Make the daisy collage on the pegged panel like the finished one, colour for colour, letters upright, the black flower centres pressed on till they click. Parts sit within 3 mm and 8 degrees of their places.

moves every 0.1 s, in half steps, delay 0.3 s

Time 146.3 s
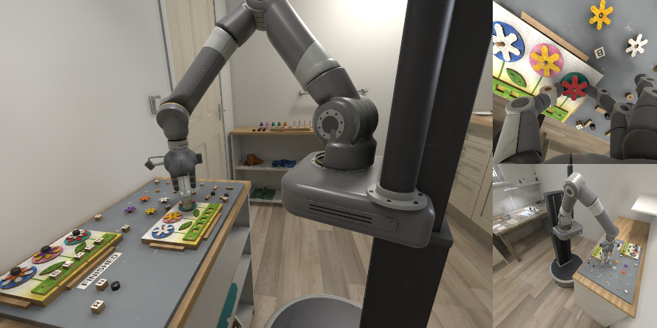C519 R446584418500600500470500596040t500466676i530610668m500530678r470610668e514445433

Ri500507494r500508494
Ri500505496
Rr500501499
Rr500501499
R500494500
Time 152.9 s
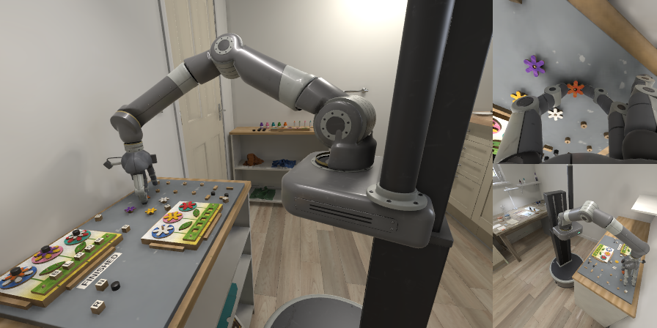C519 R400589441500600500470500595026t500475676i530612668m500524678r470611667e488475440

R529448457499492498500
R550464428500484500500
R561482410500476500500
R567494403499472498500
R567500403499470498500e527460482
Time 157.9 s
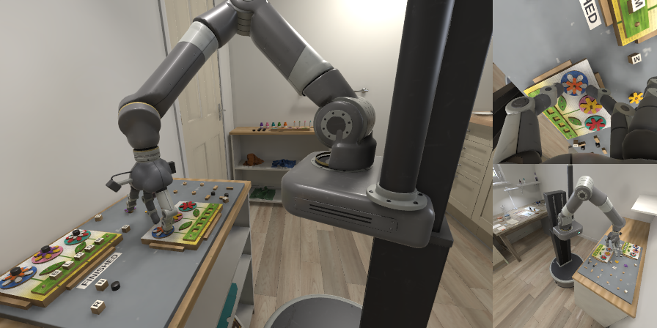C519 R436580385501600500427501568040t500467676i530624657m500531678r470625657e502449424

R410494578500534500500e467538519
R406498580501538502500e461544515
R407502577503538501500e457548512
R414504572503532501500
R424510566501526502500
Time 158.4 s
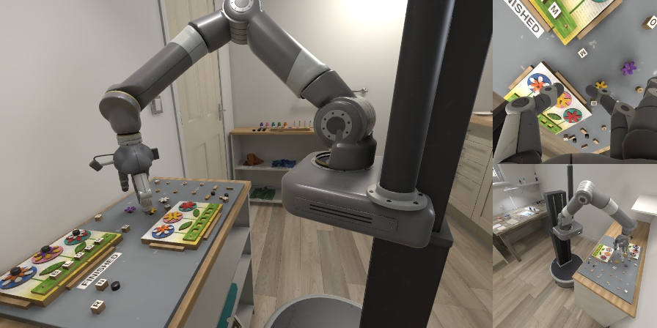C519 R417574402501600499445501584040t500467676i530625657m500531678r470625657e499454428

R442520551501520502500
R458530538501512502500
R476532519
R490528507501502502500
R498516501
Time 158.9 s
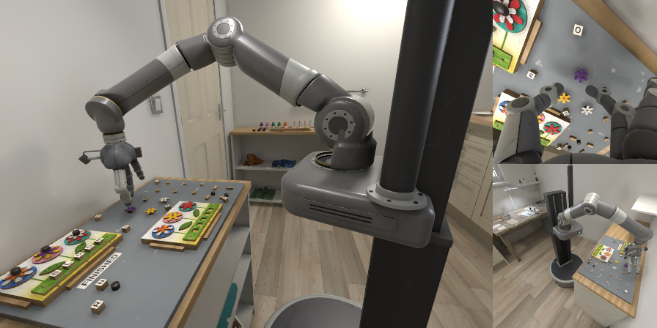C519 R397578420501600500469501595040t500467676i530625657m500531678r470625657e487467430

hold
hold
hold
hold
hold
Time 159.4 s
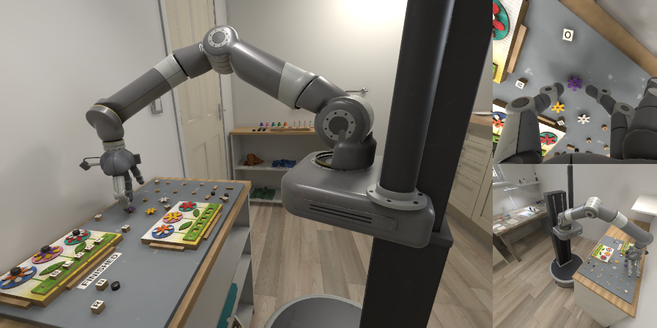C519 R395583422500600500470500595040t500467676i530625657m500531678r470625657e484472431

hold
R500510500
R500520500
R500524500
R500522500
R502518499
R502514499
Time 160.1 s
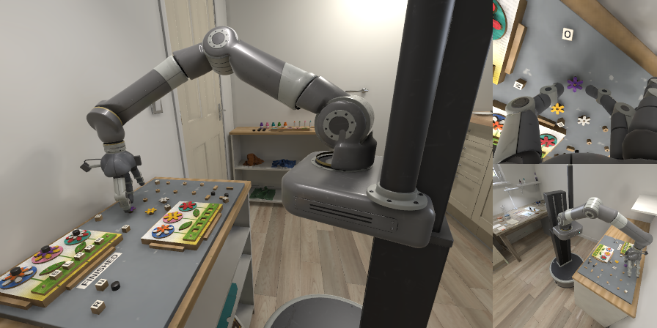C519 R395585422500600500470500596040t500467676i530625657m500531678r470625657e483473431

R500506500
R500500500503500501500
hold
R500500500500500500500
hold
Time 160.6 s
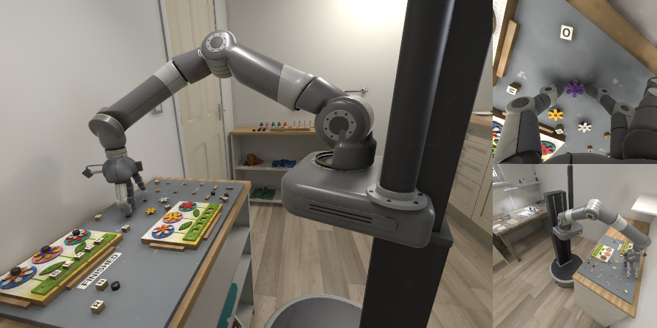C519 R395589422500600500470500595040t500467676i530625657m500530678r470625657e482475431

hold
Rt500504500m500496500
Rm500497500
Ri500497502m500495499r500497502
Rt500503499i500495505m500496499r500495504
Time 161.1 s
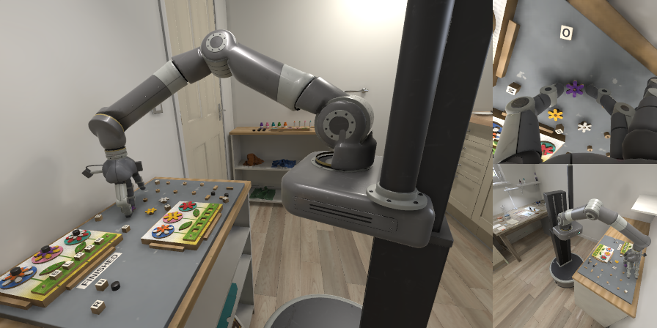C519 R395589422500600500470500595040t500467676i530625657m500530678r470625657e482475431

Ri500493506m500496499r500493506
Rt500502500i500492506r500493505
Rt500502500i500495504m500498500r500492506
Rt500501501i500508493m500499501r500507494
Rt500504501m500497501
